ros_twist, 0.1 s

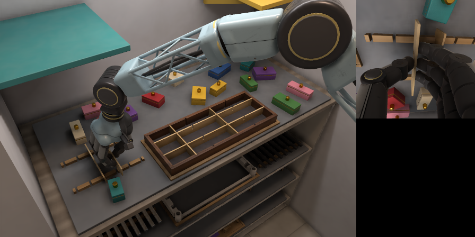R 871 254 75, 17 6 -98, 28 95 11, 0, tips 0 -13 176, 30 9 178, 0 9 178, -30 8 178. Camera 316 611 793, 46 -58 -67, -78 -63 0

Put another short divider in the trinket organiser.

twist: {linear: {x: -0.110, y: -0.159, z: 0.073}, angular: {x: 0.00, y: 0.00, z: 0.00}}
gripper: {position: 0.000}
thumb: {thumb_x: 0.000, thumb_y: 0.000, thumb_z: 0.000}
index: {index_x: 0.000, index_y: -0.004, index_z: -0.009}
middle: {middle_x: 0.000, middle_y: 0.000, middle_z: 0.000}
ring: {ring_x: 0.000, ring_y: -0.002, ring_z: -0.011}
